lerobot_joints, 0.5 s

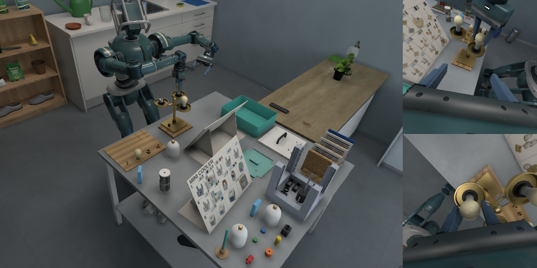R joints 102 2 -88 87 102 -94 -158, 399 71 268, -1 -1 -100, 89 -47 -1, 49. L joints 67 87 -59 111 -41 68 -62, 394 263 309, 14 -81 -57, -99 -17 0, 99. Torso joints 367. Base. Camera 1527 -1063 1193, -48 61 -63, 74 67 8
{"right_j1.pos": 101.7, "right_j2.pos": 2.5, "right_j3.pos": -88.1, "right_j4.pos": 86.5, "right_j5.pos": 102.2, "right_j6.pos": -93.8, "right_j7.pos": -157.7, "right_grip.pos": 45, "left_j1.pos": 67.1, "left_j2.pos": 86.5, "left_j3.pos": -59.5, "left_j4.pos": 111.4, "left_j5.pos": -41.1, "left_j6.pos": 67.5, "left_j7.pos": -62.2, "left_grip.pos": 90, "t1.pos": 367.4, "forward.pos": 0.0, "left.pos": 0.0, "turn_left.pos": 0.0}

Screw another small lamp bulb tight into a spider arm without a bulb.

{"right_j1.pos": 101.8, "right_j2.pos": 2.5, "right_j3.pos": -88.3, "right_j4.pos": 86.5, "right_j5.pos": 102.3, "right_j6.pos": -93.6, "right_j7.pos": -153.2, "right_grip.pos": 35, "left_j1.pos": 67.1, "left_j2.pos": 86.5, "left_j3.pos": -59.5, "left_j4.pos": 111.4, "left_j5.pos": -41.1, "left_j6.pos": 67.5, "left_j7.pos": -62.2, "left_grip.pos": 90, "t1.pos": 367.4, "forward.pos": 0.0, "left.pos": 0.1, "turn_left.pos": 0.0}
